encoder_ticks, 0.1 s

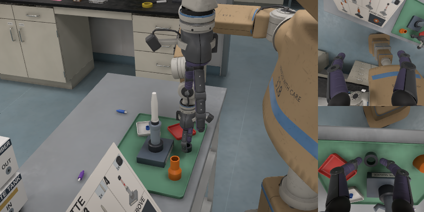R joints 92 36 -124 114 -58 -12 96, 312 -266 29, 0 0 -100, 36 93 0, 43, tips 0 -30 146, 0 29 146. L joints 162 -2 -146 79 -59 80 -115, 369 176 481, 0 0 -100, 0 -100 0, 126, tips 0 75 146, 0 -74 147. Torso joints 587. Base. Camera 471 767 848, -5 -85 -53, -100 7 -2
3096,2453,633,3348,1383,1914,3141,43,0,-30,146,0,29,146,3896,2026,384,2947,1380,2961,735,126,0,75,146,0,-74,147,587,0,0,2048

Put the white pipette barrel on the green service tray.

3097,2454,633,3348,1382,1916,3140,46,0,-31,146,0,31,146,3896,2026,384,2947,1380,2961,735,126,0,75,146,0,-74,147,587,0,0,2048
